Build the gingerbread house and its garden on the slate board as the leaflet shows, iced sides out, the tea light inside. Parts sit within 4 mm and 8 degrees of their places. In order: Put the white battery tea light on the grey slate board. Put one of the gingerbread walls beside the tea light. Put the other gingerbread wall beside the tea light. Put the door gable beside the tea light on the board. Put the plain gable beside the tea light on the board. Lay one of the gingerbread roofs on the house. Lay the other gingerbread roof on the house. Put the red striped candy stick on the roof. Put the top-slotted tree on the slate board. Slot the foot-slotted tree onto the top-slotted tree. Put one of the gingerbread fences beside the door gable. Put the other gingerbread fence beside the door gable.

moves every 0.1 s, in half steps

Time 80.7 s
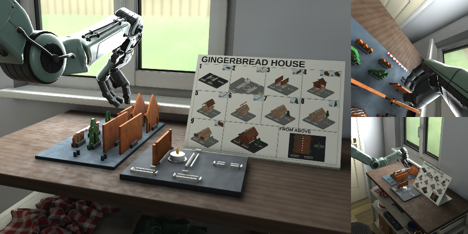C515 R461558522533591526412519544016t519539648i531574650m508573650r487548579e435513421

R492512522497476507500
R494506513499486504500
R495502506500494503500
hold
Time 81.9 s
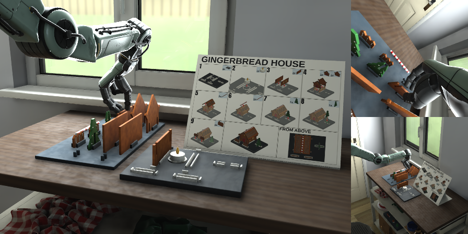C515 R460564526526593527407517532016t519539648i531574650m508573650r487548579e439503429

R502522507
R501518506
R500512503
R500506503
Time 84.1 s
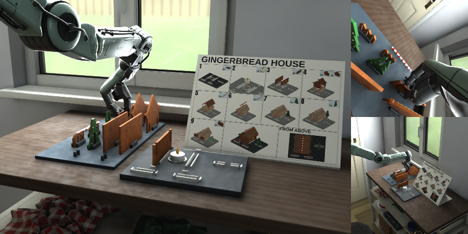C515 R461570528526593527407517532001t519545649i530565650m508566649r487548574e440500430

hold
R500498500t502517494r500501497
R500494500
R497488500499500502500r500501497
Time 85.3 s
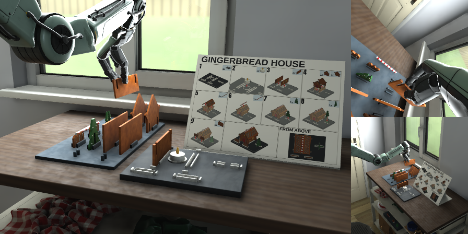C515 R461539525531592524415516550001t519545648i530565650m508566650r487551567e437506426

R532430470503538500500
R532438470504538498500
R529448470501536498500
R531452471501536498500
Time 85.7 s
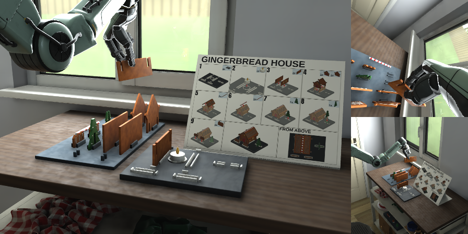C515 R468525518537591516432515572001t519545648i530565650m508566650r487551567e438509423

R531458471504538498500
R529464470504538498500
R528470471501538498500
R527474473501536498500
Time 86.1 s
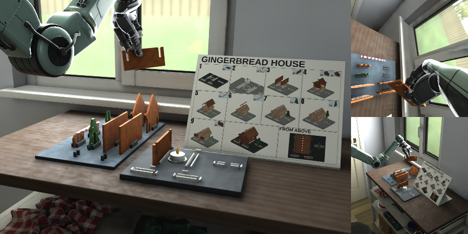C515 R475517511541591507457513589001t519545648i530565650m508566650r487551567e438511421

R527480473503536500500
R527484473503538500500
R527488473501538498500
R526494475503536497500
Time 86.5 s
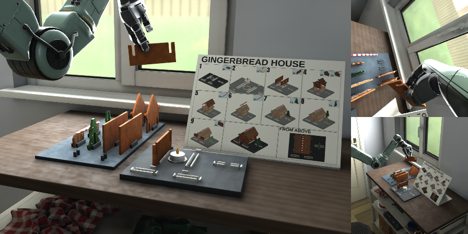C515 R481513505542591499480510598001t519545648i530565650m508566650r487551567e437513420

R524500473504536498500
R524502473503536500500
R526504475501536498500
R524508476501536498500
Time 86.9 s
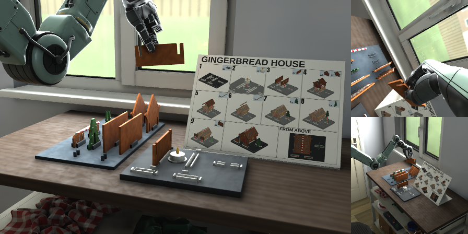C515 R486513499540591489508508599001t519545648i530565650m508566650r487551567e436515418

R524514476503538500500
R524518476503538500500
R524520476501536498500
R524522476501536498500
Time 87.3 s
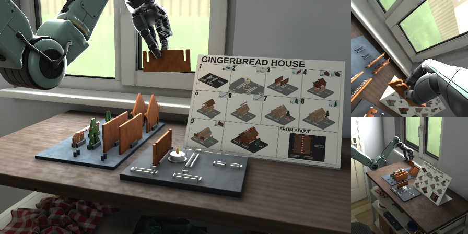C515 R493517492535591479540506591001t519545648i530565650m508566650r487551567e435517417

R523526475501536498500
R524530473501536498500
R526534475503536500500
R524534476504536498500
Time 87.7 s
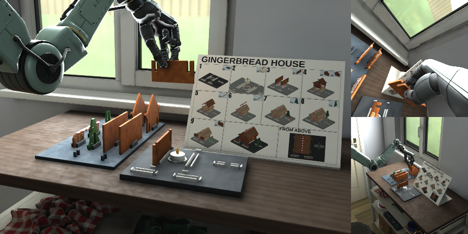C515 R498524486528592472564504577001t519545648i530565650m508566650r487551567e434519415

R524536476501536498500
R524540476501538498500
R526542475501538498500
R524544473503536500500
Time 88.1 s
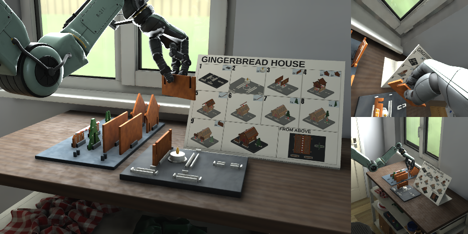C515 R503531481520592467582503558001t519545648i530565650m508566650r487551567e435520413

R524546473503536500500
R525546472501536498500
R525546472501536498500
R525548472503536500500
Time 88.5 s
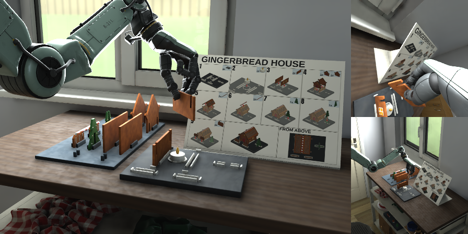C515 R509543474509593464596502529001t519545648i530565650m508566650r487551567e436520412

R525548472503536500500
R525548469500536500500
R525548466500536500500
R523544465503536500500
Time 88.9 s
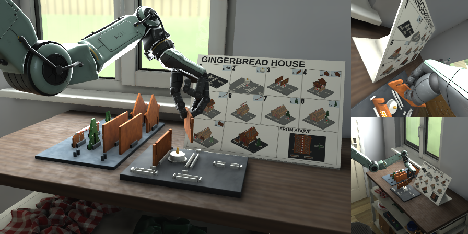C515 R514554467499593464600502500001t519545648i530565650m508566650r487551567e440518412

R522540464503536500500
R519534467501532498500
R513524472500524500500
R508514481500516500500
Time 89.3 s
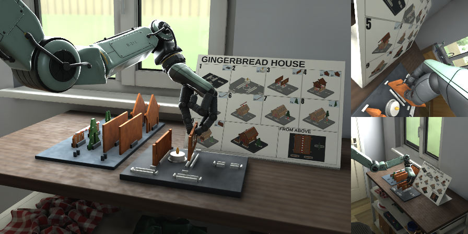C515 R518562460491594467598502478001t519546648i530565650m508566650r487551567e444517412

R503506490
R500500497500502500500
R500498500
hold
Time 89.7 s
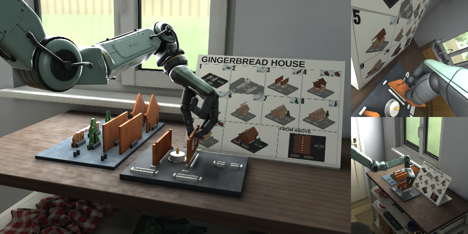C515 R518563458489594467596502473001t519546648i530565650m508566650r487551567e444516412

hold
R500502500498502499500
R500504500498504499500
R500508503497504500500
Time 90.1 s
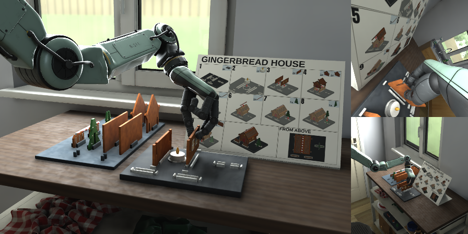C515 R518564458489594467596501471001t519546648i530565650m508566650r487551567e445516412

R502512501497506500500
R502514501497504500500
R500514503
R500510503
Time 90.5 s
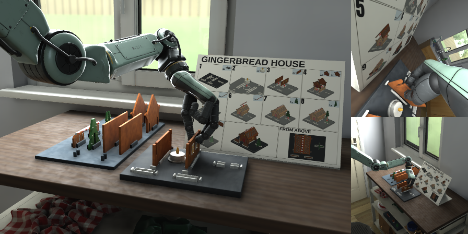C515 R518567459488593465595501469001t519546648i530565650m508566650r487551567e446514414

R500506503
R500504500503500500500
R500506497504500498500t502515494i498489495
R500506497504500498500
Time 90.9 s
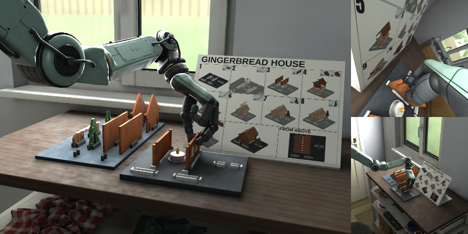C515 R519568459488594467595501469001t518545648i531564650m508566649r487551567e445514413

R498502499504500498500
hold
hold
hold
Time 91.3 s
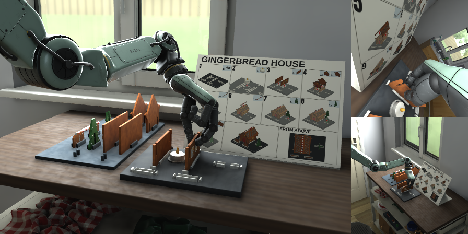C515 R518568458489594468595501469001t518545648i531564650m508565649r487551567e445516412

hold
Rt501513496i498492497m500494497
Rt501505499i499497499m500498499
Rt500499500i500501500m499500500
Rm500501500
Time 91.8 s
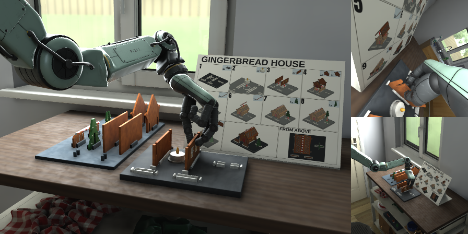C515 R518568459489594468595501469003t518544648i531565650m508566650r487551567e445516412

Ri500501500
Rt500500499m500501500
Rt500498500i500502500m500503500
Rt501495500i500506500m500506500r500499503
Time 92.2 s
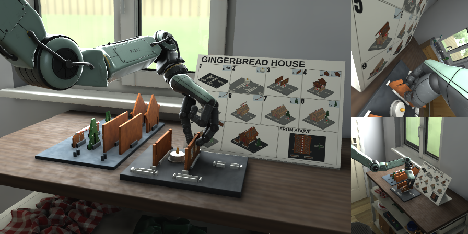C515 R518568459489594468595501469007t518542648i531568650m508569650r487551567e445516412

Rt501495501i500506500r500499506
Rt501497501r500499506
Rt501500500i500502500r500499507
Rr500499506
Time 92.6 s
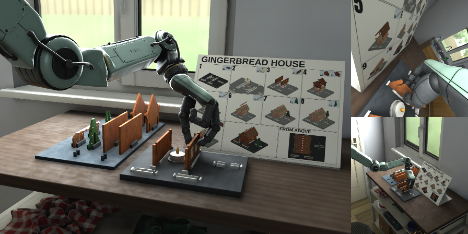C515 R518568459489594468595501469015t519538648i531573650m508573650r487549576e445516412

Rt500501500r500499505
hold
hold
R502496501
R505488504
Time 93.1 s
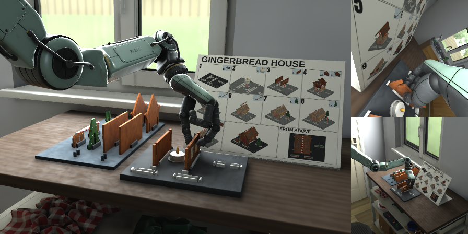C515 R519568459489594468595501469015t519539649i531573650m508573650r487549580e445516413

R504476508
R501464514
R493456525504500498500
R483454537508500493500
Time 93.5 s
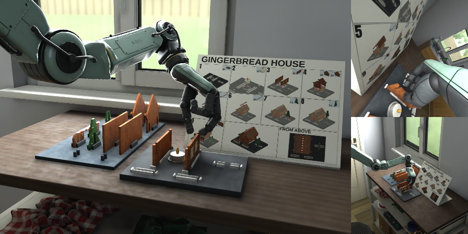C515 R519561462490595470595500469015t519539649i531573650m508573650r487549580e445513415

R464460551513500487500
R451466564518500481500
R443472570520502478500
R439476572523502478500
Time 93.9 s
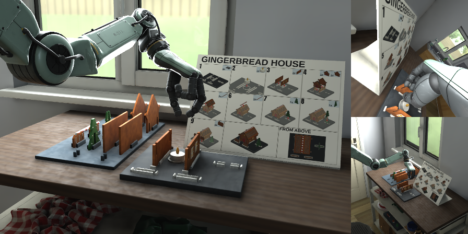C515 R509553476503598482594492468015t519539649i531573650m508573650r487549580e438515418

R439482572525500479500
R439486572525500479500
R438486573525500479500
R438490573525498479500
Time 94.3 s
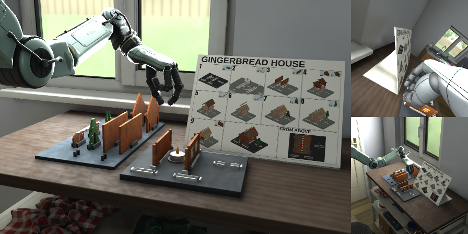C515 R496549493519598502592483465015t519539649i531573650m508573650r487549580e427517420

R438494573526498477500
R438498573528500479500
R439502572526500480500
R441504570525498482500
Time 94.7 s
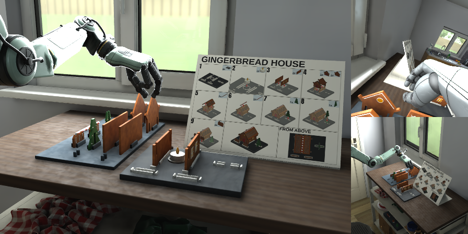C515 R483548511535591521589475461015t519539649i531573650m508573650r487549580e417516423

R448506564524498483500
R456506554520498485500
R468506536513498490500
R482502522509498495500
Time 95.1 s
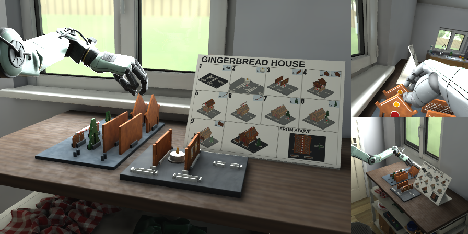C515 R474549523544583533586471459015t519539649i531573650m508573650r487549580e411513428

R494500508
hold
R500502500
hold
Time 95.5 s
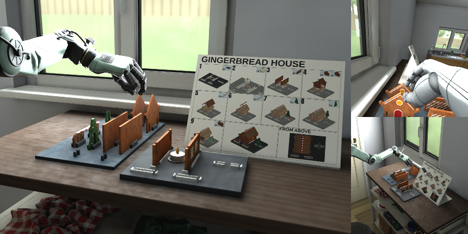C515 R473549525545582536586471458015t519539649i531573650m508573650r487549580e410513428

R500500500
hold
R500504500
R499510504501498498500
R498516509
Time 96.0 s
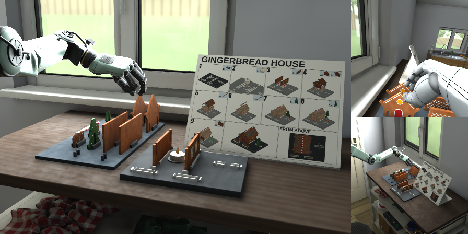C515 R472550525545581536586470458015t519539649i531573650m508573650r487549580e410513428

R500522510501498498500
R503524513503498497500
R503524513
R503518513
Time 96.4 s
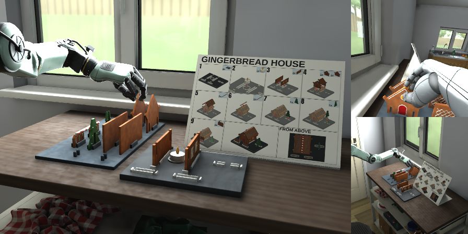C515 R473555528546580538586469459015t519539649i531573650m508573650r487549580e411510430

R502516510
R502512507
R500508503
hold
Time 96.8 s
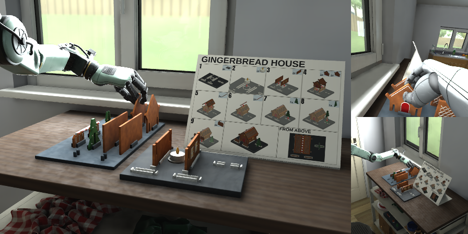C515 R473558529546580538586469459015t519539649i531573650m508573650r487549580e411507433

R500500500
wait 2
Rt500503500i500496500m500497500
Rt500505500i500494500m500495500
Rt500505500i500494500
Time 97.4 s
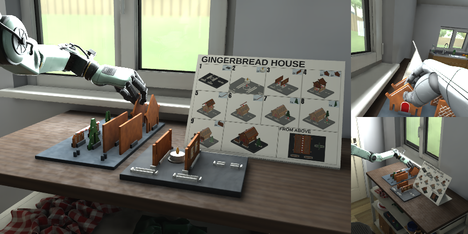C515 R473558529546580538586470459009t519542649i531570650m508571650r487549580e411507433

Rt500505500i500494500m500495500
Rt500505500i500494500m500495500
Rt500499500i500499499m500495500
Rt500506498i499496498m500499499
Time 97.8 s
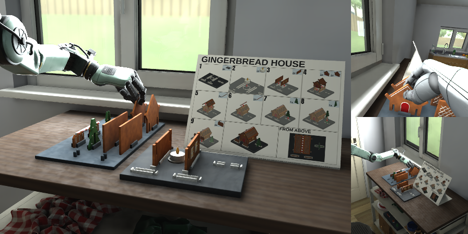C515 R473558529546580538586470459004t519543650i531566651m508566651r487549580e411508433

Rt501512496i499494498m500497498r500500497
Rt502517494i498492497m500496496r500500496
Rt501515495m499495497
Rt501515495i498492497m499494497r500500497
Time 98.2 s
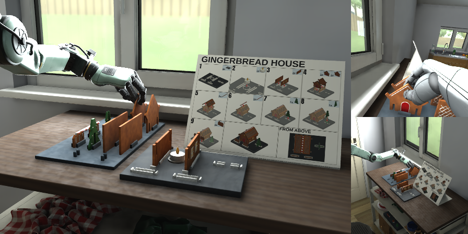C515 R473558529546580538586470459001t520545648i531566650m508566649r487549576e411508433

Rr500500497
Rr500500497
Ri498491497r500501497
Rr500501497
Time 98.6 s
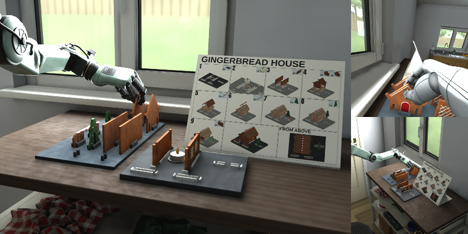C515 R473558529546580538586470459001t519545649i531565650m508566649r487549572e411508433

R500498500
R497494500r500501497
R492484501
R483472505
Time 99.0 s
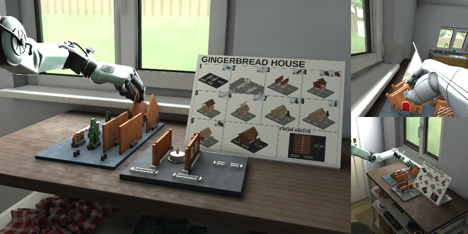C515 R472556530546580538586470459001t519545649i531565650m508566649r487551568e410508432

R478458502500498500500r499501499
R475442496502494501500
R481440485502492501500
R493448477501488498500
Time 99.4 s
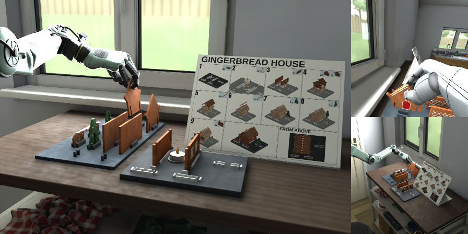C515 R467544528543580541588471463001t519545649i531564650m508566649r486551568e408513428

R503460471501486498500
R508464468501484498500
R513466462501482498500
R518470453501480498500
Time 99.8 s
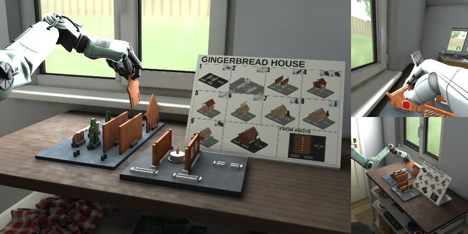C515 R469536520538580547592471475001t519545649i531564650m508566649r486551568e409523417

R520472449503476500500
R522474444503472500500
R529476436501470498500
R531478430501468498500
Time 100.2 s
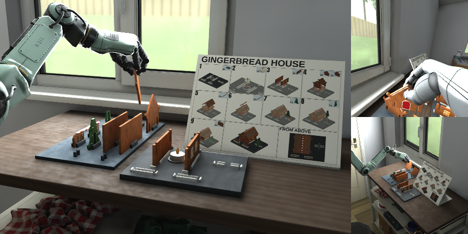C515 R474530507527579555595470496001t519545649i531564650m508566649r486551568e413533400

R532480428501466498500
R533484427498464499500
R533488427498464499500
R532490431497464500500
